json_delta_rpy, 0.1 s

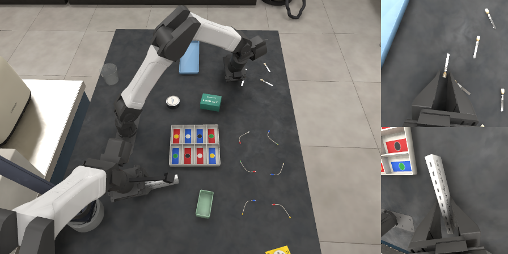R 172 95 867, 11 27 -96, 23 -94 -24, 27. L 421 637 864, -9 47 -88, 98 19 0, 20. Camera 342 -231 1641, -6 57 -82, 100 6 -3

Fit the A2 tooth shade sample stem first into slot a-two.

{"right": {"grip": 0.33}, "left": {"position": {"x": 0.7, "y": 0.3, "z": 0.0}, "rotation": {"roll": 0.1, "pitch": -0.2, "yaw": 0.0}, "grip": 0.22}}
